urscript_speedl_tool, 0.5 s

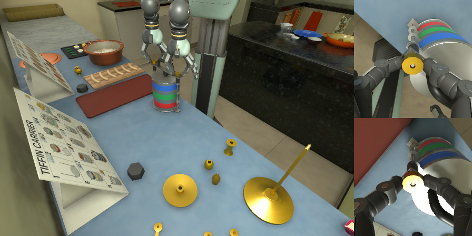R -103 377 841, 0 100 0, 100 0 -4, 21, tips 0 -20 145, 23 81 144, 0 19 146, -23 84 142. L 12 377 721, 0 100 1, -99 0 14, 21, tips 0 20 145, 23 -81 144, 0 -19 146, -23 -81 144. Base. Camera 1456, 1 67 75, 100 -2 0

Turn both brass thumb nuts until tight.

speedl(in_tool([-0.001, 0.000, 0.000, 0.00, -0.01, -1.07]), a=5) # right
rq_move(206) # right
set_thumb([0.000, -0.020, 0.006]) # right
set_index([0.000, 0.010, -0.005]) # right
set_middle([0.000, 0.028, 0.009]) # right
set_ring([0.000, 0.009, -0.006]) # right
speedl(in_tool([0.000, 0.001, 0.000, -0.01, 0.01, -1.10]), a=5) # left
rq_move(206) # left
set_thumb([0.000, 0.019, 0.007]) # left
set_index([0.000, -0.007, -0.005]) # left
set_middle([0.000, -0.032, 0.011]) # left
set_ring([0.000, -0.007, -0.005]) # left
set_base([0.000, 0.000, 0.000])
